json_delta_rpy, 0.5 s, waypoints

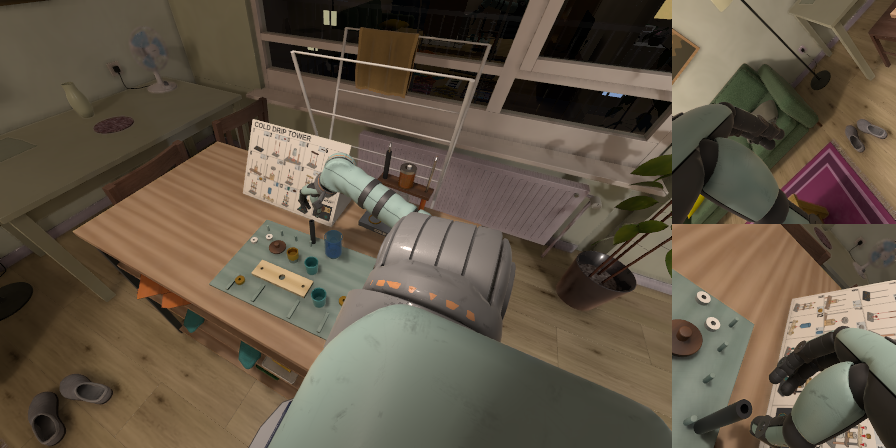R 359 -563 149, 0 -1 -100, 96 -27 0, 29, tips 13 19 104, 20 60 105, 5 60 105. L 462 319 527, 0 0 -100, -100 0 0, 81, tips 13 10 103, 18 -89 104, 3 -90 105. Base. Head -63 46. Camera 31 -72 699, 31 -62 -72, -89 -46 0

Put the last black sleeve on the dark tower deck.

{"right": {"position": {"x": 1.2, "y": 2.4, "z": -44.3}, "rotation": {"roll": 0.7, "pitch": -0.3, "yaw": 0.9}, "thumb": {"thumb_x": 0.1, "thumb_y": -0.3, "thumb_z": 0.0}, "index": {"index_x": 0.0, "index_y": 0.1, "index_z": 0.0}, "middle": {"middle_x": 0.0, "middle_y": 0.1, "middle_z": 0.0}}, "left": {"position": {"x": -0.4, "y": -0.4, "z": 0.3}, "rotation": {"roll": 0.0, "pitch": -0.1, "yaw": 0.0}}, "base": {"forward": 0.0, "left": -0.1, "turn_left": 0.0}, "head": {"pan": 0.1, "tilt": 0.0}}
